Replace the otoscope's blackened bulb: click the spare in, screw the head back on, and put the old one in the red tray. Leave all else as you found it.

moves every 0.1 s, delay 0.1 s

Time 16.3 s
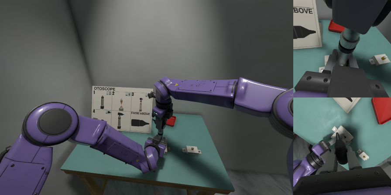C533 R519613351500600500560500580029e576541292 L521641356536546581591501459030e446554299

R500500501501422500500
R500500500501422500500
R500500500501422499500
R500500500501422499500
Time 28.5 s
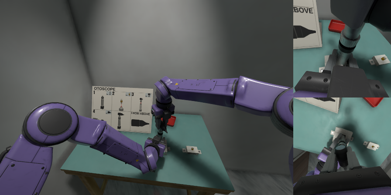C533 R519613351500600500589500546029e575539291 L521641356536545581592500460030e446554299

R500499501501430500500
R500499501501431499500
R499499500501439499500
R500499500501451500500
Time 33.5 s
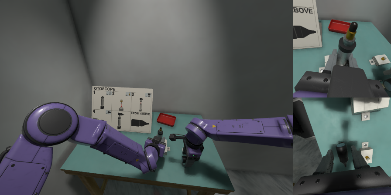C533 R551644327500600500507500600039e609550280 L521641356536546581591500460030e446554299

R484437512
R479436515
R472441521
R465448526
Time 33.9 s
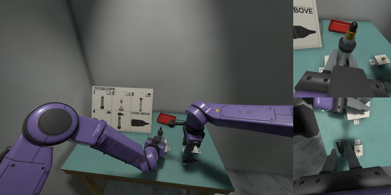C533 R547624331500600501507499600030e606544277 L521641356536545581591500460030e446554299

R457463533
R450478537
R450491537
R454499534500500500500
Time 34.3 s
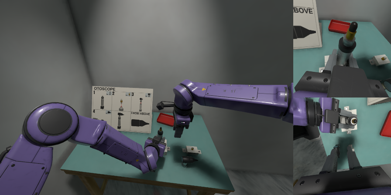C533 R534610341500600500507500600030e593539283 L521641356536545582591500460030e446554299

R465502527
R476503519
R487502511
hold
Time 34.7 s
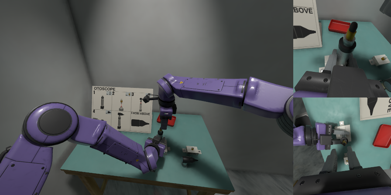C533 R521610350500600499507501600030e580541291 L521641356536546581591500460030e446554299

R498500502
hold
hold
R500505501500500500494
R501511501
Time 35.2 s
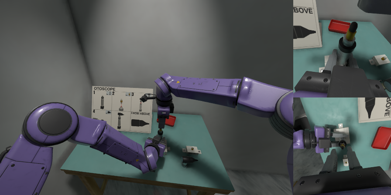C533 R519610351500600500507500600030e578542292 L521641356536546581591500460030e446554299

R501518501
R501522501
R501522501e500505504
R501519500
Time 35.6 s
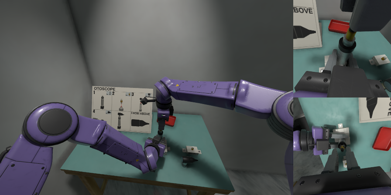C533 R519615352500600500507500600024e578543294 L521641356536546581591500460030e446554299

R501512500
hold
hold
R500500500500500500476
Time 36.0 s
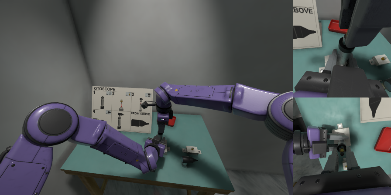C533 R520620352500600500507500600024e578545294 L521641356536546581591500460030e446554299

hold
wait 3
R500497500
R500493500
R500488500
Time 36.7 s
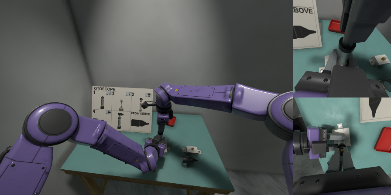C533 R520620352500600500507500600011e578545294 L521641356536546581591500460030e446554299

R500484499
R500483499
R500483500
R500488500
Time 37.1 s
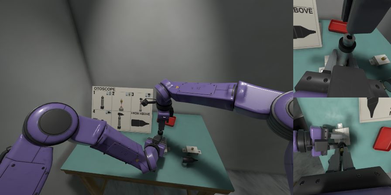C533 R520615352500600500507500600011e578543293 L521641356536546581591500460030e446554299

hold
hold
hold
R504502503
R509506507
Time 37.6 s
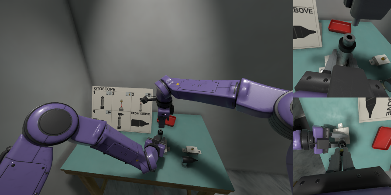C533 R520612352500600500507500600011e578542293 L521641356536546581591500460030e446554299

R519512514
R527518520
R537527526
R542534530
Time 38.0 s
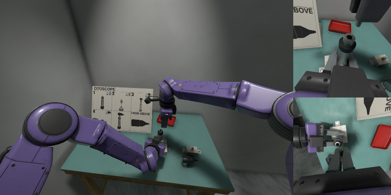C533 R524616355500600500507500600011e580544294 L521641356536546581591500460030e446554299

R543542530
R541548529
R537554526
R533557523
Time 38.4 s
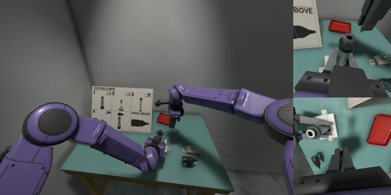C533 R538628365500600499507501600011e584552297 L521641356536546581591500460030e446554299

R524557517
R515553511
R507542505
R502531502
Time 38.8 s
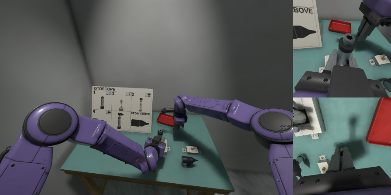C533 R547647371500600499507501600011e585563302 L521641356536546581591500460030e446554299

R500520500
R499513500501500500500
hold
R500503500
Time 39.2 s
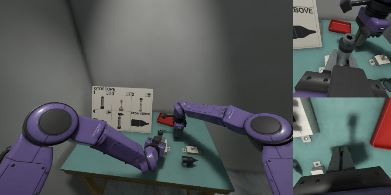C533 R547655372500600500507500600011e585568303 L521641356536546581591500460030e446554299

hold
hold
hold
R500500500500500500516
hold
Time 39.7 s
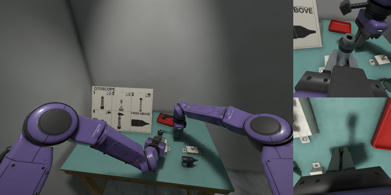C533 R547656372500600500507500600011e585568303 L521641356536546581591500460030e446554299

hold
hold
R500497500
R500492500e497493499
R500482500
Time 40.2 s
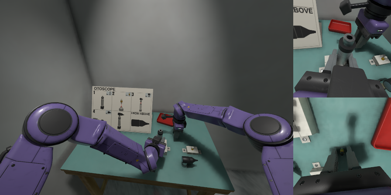C533 R547656372500600500507500600027e585568303 L521641356536546581591500460030e446554299

R500470499
R506465491500500500503
R517469477
R529480462
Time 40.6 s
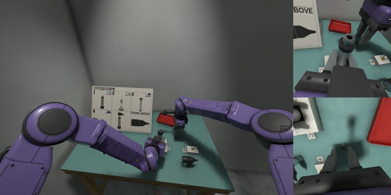C533 R548646370500600501507499600030e586563301 L521641356536546581591500460030e446554299

R537491452
R538499450
R534503453
R527504462
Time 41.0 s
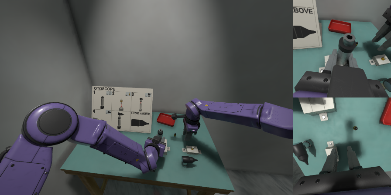C533 R560643356500600501507499600030e600555291 L521641356536545581591500460030e445554299

R519504472
R512503483
hold
hold
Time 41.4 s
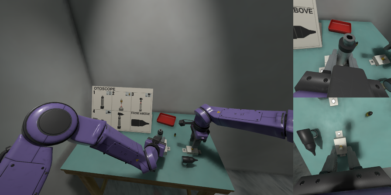C533 R566644347500600501507499600030e609554283 L521641356536545581591500460030e445554299

hold
hold
R501505499500500500494
R501510499
R501518499
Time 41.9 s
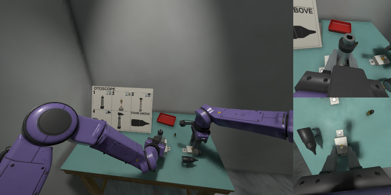C533 R566644347500600501507499600028e609554283 L521641356536546581591500460030e446554299

R501522499499500500500
R501522499
R501518499
R501511499
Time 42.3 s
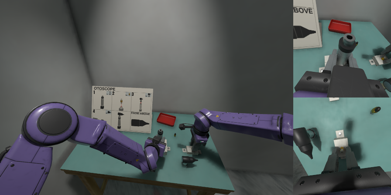C533 R567650346500600500507500600024e609557284 L521641356536546581591500460030e446554299

R500505500
hold
R500500500500500500476
R500500500
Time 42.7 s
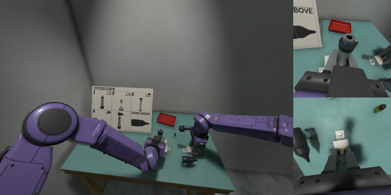C533 R567653346500600500507500600024e609558285 L521641356536546581591500460030e446554299

hold
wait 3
R500496500
R500491500
R499485500
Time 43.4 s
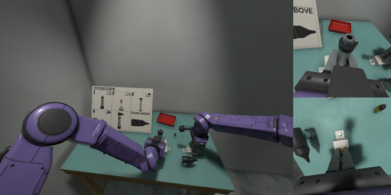C533 R567653346500600500507500600011e609558285 L521641356536546581591500460030e446554299

R499479500
R497470500
R496460500
R494448500e497477487
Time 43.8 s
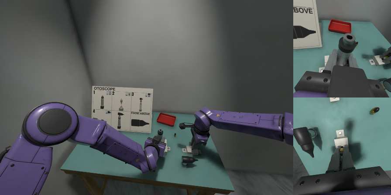C533 R567647346500600500507500600011e610556283 L521641356536546581591500460030e446554299

R492440500
R489435500
R483436501
R472442502
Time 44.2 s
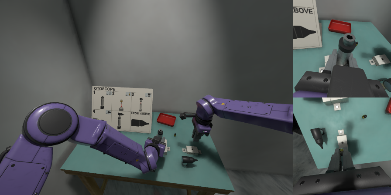C533 R564629346500600500507500600011e608548279 L521641356536545582591500460030e446554299

R459452504
R447467506
R438481508
R434492509
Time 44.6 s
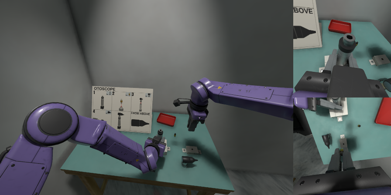C533 R553612348500600500507500600011e600541280 L521641356536545582591500460030e446554299

R433498509
R438500508
R446503507e461501518
R460509506
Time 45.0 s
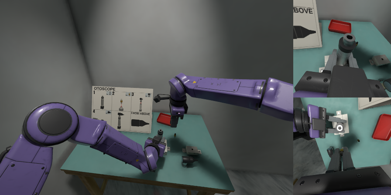C533 R531609350501600499507501600011e586540288 L521641356536545581591500460030e446554299

R474515504
R487518502
R495516501
R498511500
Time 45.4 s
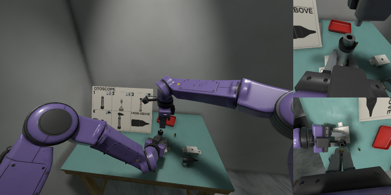C533 R520613352500600499507501600011e578542292 L521641356536545581591500460030e446554299

hold
R500502500
hold
hold
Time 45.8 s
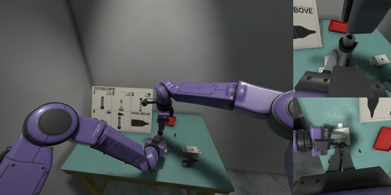C533 R520616352500600500507500600011e578543293 L521641356536546581591500460030e446554299

R501501500
R501502500
R501504500500501500500
R500504500
R500505500
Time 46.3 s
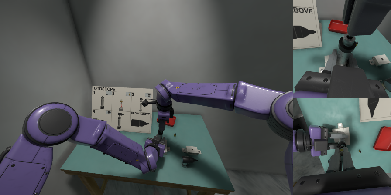C533 R520617352500600500508500600011e578543293 L521641356536546581591500460030e446554299

R500504500
R500503500
hold
hold
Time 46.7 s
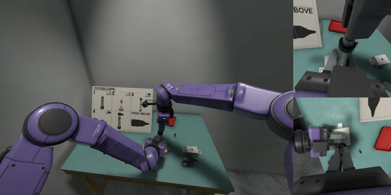C533 R520618352500600500508500600011e578544294 L521641356536546581591500460030e446554299

hold
R500502500
R500505500
R500507500
R500509500
R500509500
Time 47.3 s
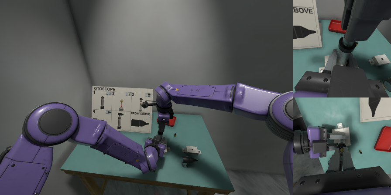C533 R520620352500600500508500600011e578544294 L521641356536546581591500460030e446554299

R500510500
hold
R501509501
R501505501
